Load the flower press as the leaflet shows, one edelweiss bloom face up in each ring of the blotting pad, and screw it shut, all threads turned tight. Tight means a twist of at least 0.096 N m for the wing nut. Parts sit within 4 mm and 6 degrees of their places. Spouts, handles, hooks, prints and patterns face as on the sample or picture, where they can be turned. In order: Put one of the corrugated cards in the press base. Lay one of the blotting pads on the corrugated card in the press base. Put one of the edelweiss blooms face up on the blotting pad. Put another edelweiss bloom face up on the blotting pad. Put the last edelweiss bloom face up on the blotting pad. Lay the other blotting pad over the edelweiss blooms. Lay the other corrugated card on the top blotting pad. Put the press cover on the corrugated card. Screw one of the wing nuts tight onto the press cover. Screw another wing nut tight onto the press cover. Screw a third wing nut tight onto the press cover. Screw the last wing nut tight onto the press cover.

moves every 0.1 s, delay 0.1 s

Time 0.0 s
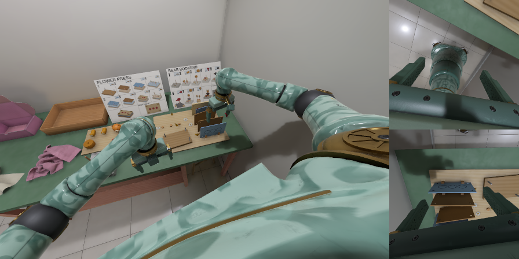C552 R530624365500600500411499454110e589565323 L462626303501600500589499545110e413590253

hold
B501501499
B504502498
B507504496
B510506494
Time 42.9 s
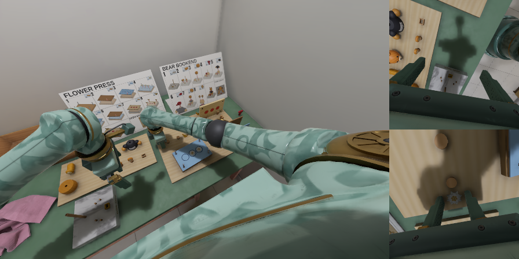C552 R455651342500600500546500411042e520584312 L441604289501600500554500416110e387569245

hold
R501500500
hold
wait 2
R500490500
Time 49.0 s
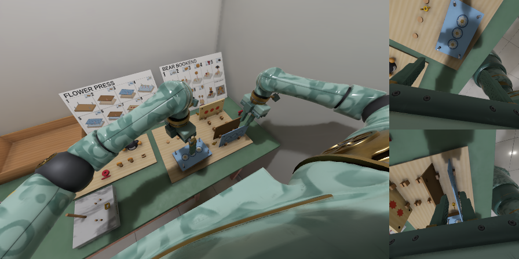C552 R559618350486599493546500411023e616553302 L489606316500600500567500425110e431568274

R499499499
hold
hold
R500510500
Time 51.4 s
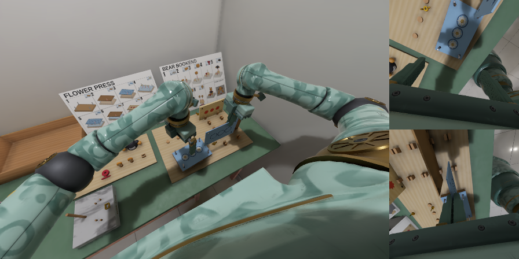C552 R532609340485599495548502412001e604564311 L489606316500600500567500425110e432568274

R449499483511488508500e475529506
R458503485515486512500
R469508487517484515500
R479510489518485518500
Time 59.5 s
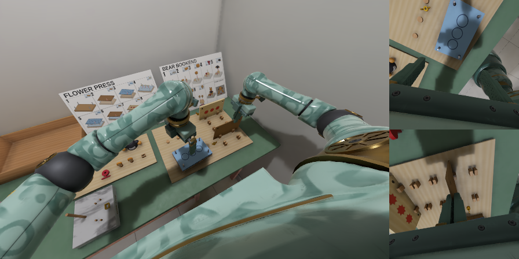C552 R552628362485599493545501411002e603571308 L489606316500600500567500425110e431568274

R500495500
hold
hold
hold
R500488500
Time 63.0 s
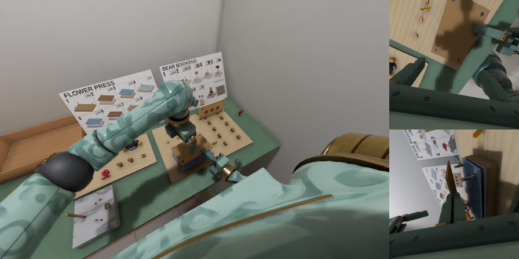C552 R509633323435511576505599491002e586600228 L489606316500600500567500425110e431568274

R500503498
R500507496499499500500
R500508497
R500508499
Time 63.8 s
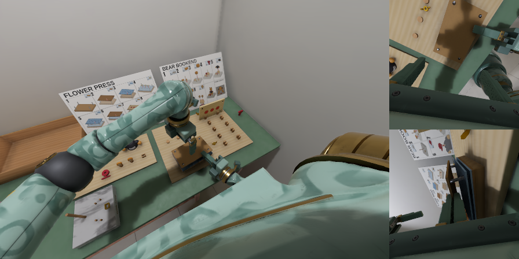C552 R509638322435511575505599490002e585601229 L489606316500600500567500425110e431568274

hold
hold
R500500500500500500513
hold
hold
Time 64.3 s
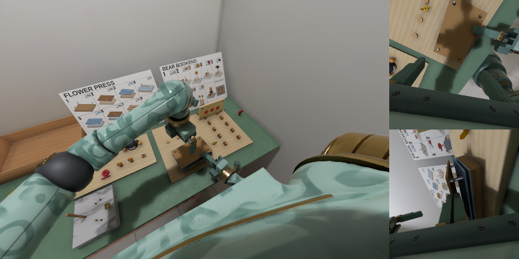C552 R509638322435511575505599490016e585601229 L489606316500600500567500425110e431568274

hold
R501499499
R503499495500497500500
R506499491500494500500
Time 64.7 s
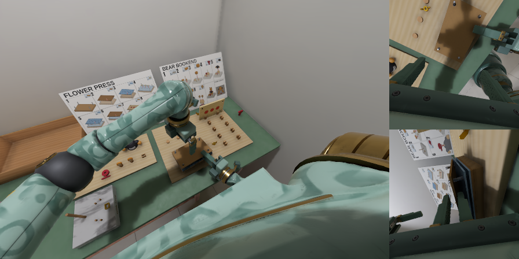C552 R509638322434511575505599490015e587601230 L489606316500600500567500425110e432568274

R508498487500492500500
R509498485500491500500
R509499486500492500500
R508497490500493500500
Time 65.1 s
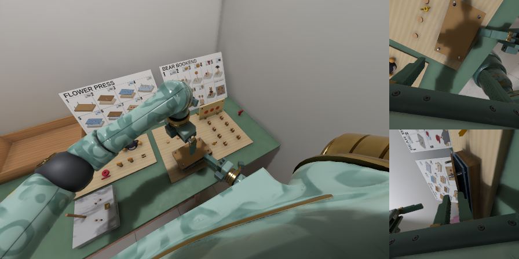C552 R512637316426511566507599490015e597596234 L489606316500600500567500425110e431568274

R507490499499496499500
R507481510497500498515
R510475523492502495500
R512472534488502491500
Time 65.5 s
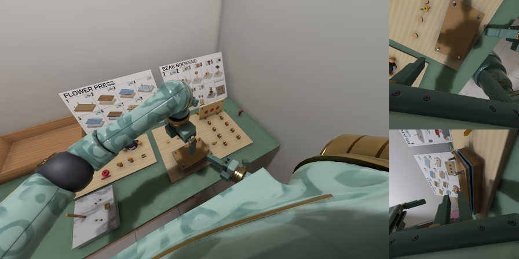C552 R516632317424516563510599487030e606590239 L489606316500600500567500425110e431568274

R511474541485503489500
R511477544483503488500e524479563
R510480546482503487500e518474572
R509483546481504487500e512465579
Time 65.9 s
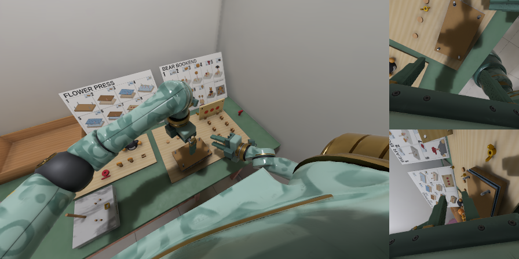C552 R521621335431543558525590463030e617581267 L489606316500600500567500425110e431568274

R510485547481504486500e504455581
R512487548481504485500e494460570
R513488549481505486500e482484551
R512489548480505486500e470511539
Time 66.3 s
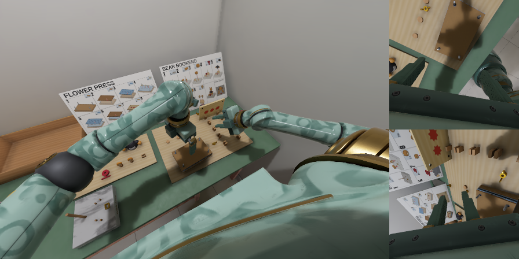C552 R526615357446571545538568438030e615567296 L489606316500600500567500425110e432568274

R509491546480503487500e459519540
R507492546480503487500e452511546
R507495547480503486500
R507497546481503486500
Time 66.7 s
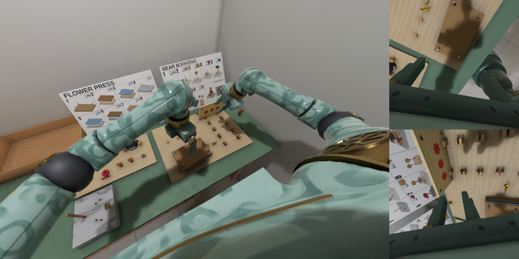C552 R530612377464591522545538419030e595571315 L489606316500600500567500425110e431568274

R506500540484503488500
R505505533487503490500
R505508528489503491500
R503512521492502493500
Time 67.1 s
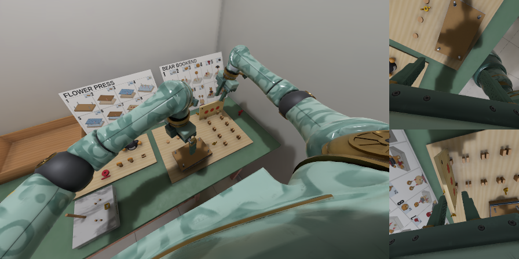C552 R532614394480598499546509412030e570565330 L489606316500600500567500425110e431568274

R502515514495501495500
R501512506
hold
hold
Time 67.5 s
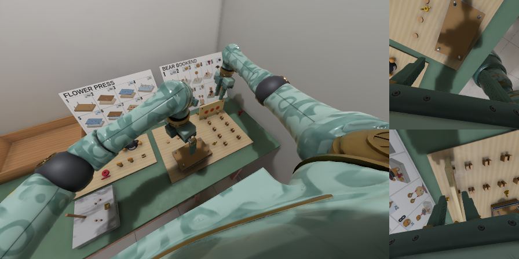C552 R533619399486599492546500411030e559560333 L489606316500600500567500425110e432568274

R501500500
R500501500
R500509500
R500517500
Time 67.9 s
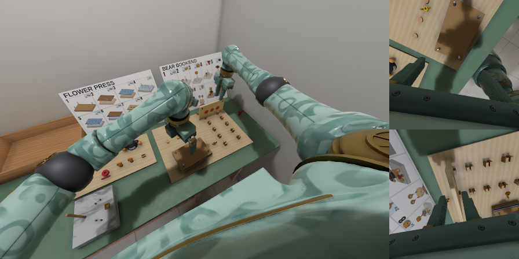C552 R533619399486599493546500411030e559561333 L489606316500600500567500425110e432568274

R500519500
R500517501
R500512500
R500506500
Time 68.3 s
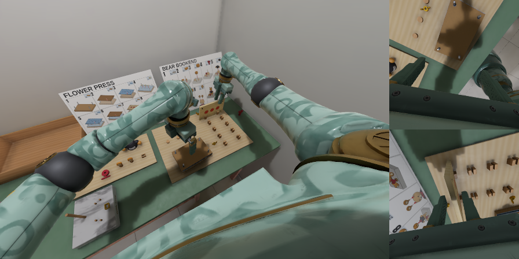C552 R533627400486599493545500411030e555561333 L489606316500600500567500425110e431568274

hold
R500500500500499500478
hold
hold
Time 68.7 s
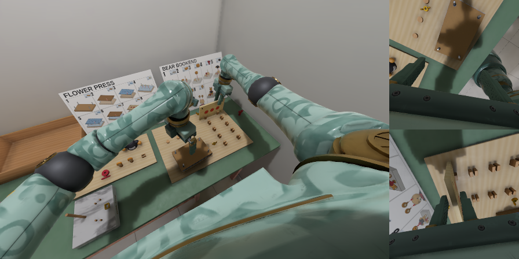C552 R533629400486599493546500411009e553560333 L489606316500600500567500425110e431568274

hold
R500498499500501500497
R500489500500501500506
R501478499
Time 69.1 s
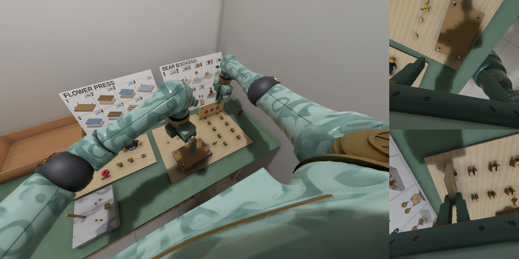C552 R533628400486599493546500411009e554561333 L489606316500600500567500425110e432568274

R499470495503500502500
R498467490505500503500
R497469485507499504500
R495478477510499506500
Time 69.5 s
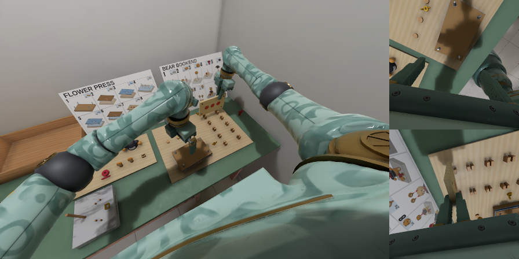C552 R533615397484599499546506411009e570566329 L489606316500600500567500425110e431568274

R493486470513499508500
R491490465515499510500
R490493461518499512500
R489497457520498512500
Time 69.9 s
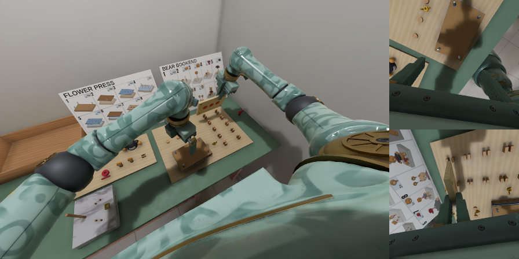C552 R530609384472594520544531416009e593572316 L489606316500600500567500425110e431568274

R488499456520498512500
R487502457520498512500
R486505457520497512500
R486507457520497512500
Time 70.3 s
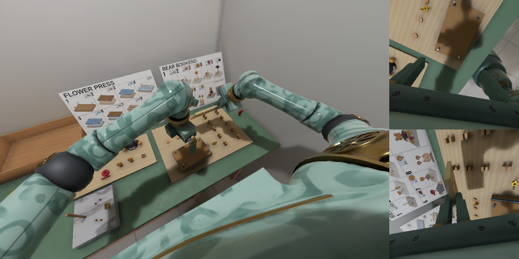C552 R525610365456577546537563431009e610573298 L489606316500600500567500425110e431568274

R486509457520498512500
R486512457520499512500e498543429
R487514458520499512500e487545418
R487517459520499511500
